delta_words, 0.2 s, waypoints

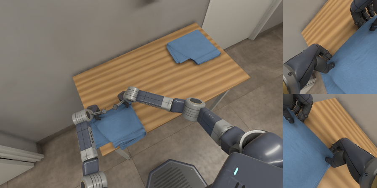R -168 975 420, 7 98 -16, -65 17 74, 5, tips 17 31 124, 20 53 125, 4 50 126, -13 48 122, -28 49 109. L -331 975 344, 9 98 -15, 21 -17 -96, 4, tips 17 -33 124, 22 -53 125, 5 -51 127, -13 -48 122, -27 -49 109. Base. Camera 1794, -6 89 45, 100 7 0

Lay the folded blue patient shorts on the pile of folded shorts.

R right 1 down 2 tipaway 0 close 5t501524492i500488495m501491495r500499500l500500500 L down 2 near 1 tipaway 0 close 4t501478492i498513495m500510494r501500500l499500500
